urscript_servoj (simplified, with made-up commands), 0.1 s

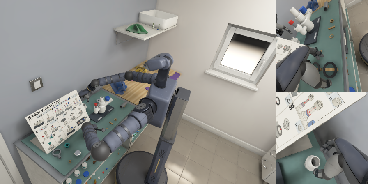R joints 74 13 -87 61 61 -47 26, 685 1 111, 0 0 -100, 87 49 0, 56, tips 15 11 124, 24 82 125, 6 83 125, -10 40 66, -21 39 60. L joints 64 73 -93 114 96 -36 -42, 408 248 72, 0 1 -100, -34 94 1, 72, tips 15 -3 124, 24 -90 126, 7 -90 125, -10 -41 65, -22 -39 60. Torso joints 724. Base. Camera -96 983 1131, 23 -79 -57, -92 -37 14
right: servoj([1.2889, 0.2278, -1.5158, 1.0628, 1.0695, -0.8276, 0.4486])
right: rq_move(106)
right: set_thumb([0.015, 0.011, 0.124])
right: set_index([0.024, 0.082, 0.125])
right: set_middle([0.006, 0.083, 0.125])
right: set_ring([-0.010, 0.040, 0.066])
right: set_little([-0.021, 0.039, 0.060])
left: servoj([1.1109, 1.2810, -1.6261, 1.9866, 1.6731, -0.6370, -0.7260])
left: rq_move(64)
left: set_thumb([0.015, -0.003, 0.124])
left: set_index([0.024, -0.090, 0.126])
left: set_middle([0.007, -0.090, 0.125])
left: set_ring([-0.010, -0.041, 0.065])
left: set_little([-0.022, -0.039, 0.060])
set_torso([0.724])
set_base([0.000, 0.000, 0.0000])

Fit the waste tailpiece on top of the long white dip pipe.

right: servoj([1.2891, 0.2287, -1.5160, 1.0643, 1.0688, -0.8283, 0.4496])
right: set_little([-0.021, 0.039, 0.059])
left: servoj([1.1117, 1.2809, -1.6261, 1.9873, 1.6715, -0.6375, -0.7238])
left: rq_move(65)
left: set_index([0.024, -0.090, 0.125])
left: set_little([-0.021, -0.039, 0.060])
set_base([0.000, 0.000, -0.0001])
